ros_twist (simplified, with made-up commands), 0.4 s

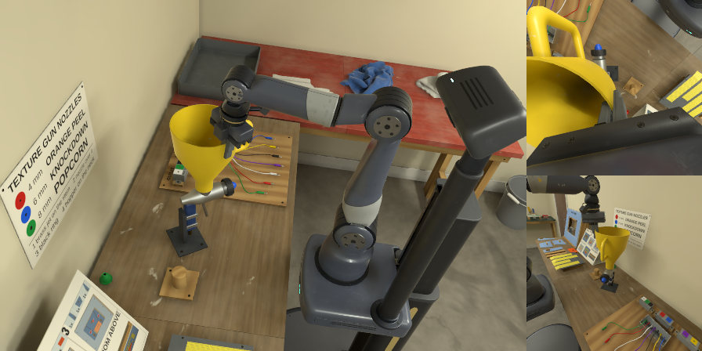R 433 -68 420, 10 -8 -99, -76 63 -13, 1. Base. Camera 318 822 1186, 1 -73 -68, -99 -11 10

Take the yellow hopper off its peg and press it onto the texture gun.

twist: {linear: {x: -0.001, y: 0.000, z: -0.026}, angular: {x: 0.00, y: 0.00, z: 0.00}}
gripper: {position: 0.000}
cmd_vel: {linear: {x: 0.000, y: 0.000}, angular: {z: 0.000}}
